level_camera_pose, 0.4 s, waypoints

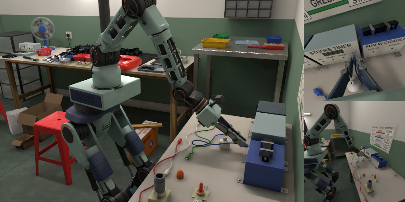R 318 522 920, 74 62 -26, -34 0 -94, 12. Camera 1359, -1 36 93, 100 2 0
R580631480574562474466500406012

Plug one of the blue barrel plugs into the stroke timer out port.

R583630479574561470463500407000
